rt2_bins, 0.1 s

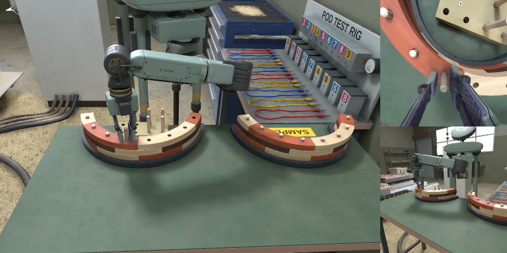R 514 -331 87, 1 0 -100, 6 100 0, 22. Base. Camera 1244 -490 636, -72 38 -58, 44 90 4

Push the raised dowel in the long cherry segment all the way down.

0 128 129 149 128 128 128 208 128 128 128
